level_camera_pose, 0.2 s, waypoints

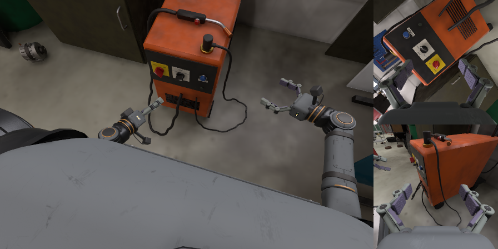R 302 603 366, -69 24 68, 71 5 70, 106. L -132 694 352, 50 42 76, -63 77 -1, 103. Camera 1208, 0 93 36, 100 0 0
R576651341431524568571505570106 L467674338550542576437577499103

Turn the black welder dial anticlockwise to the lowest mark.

R575651341431524568571505570106 L475676339561530574466593490080
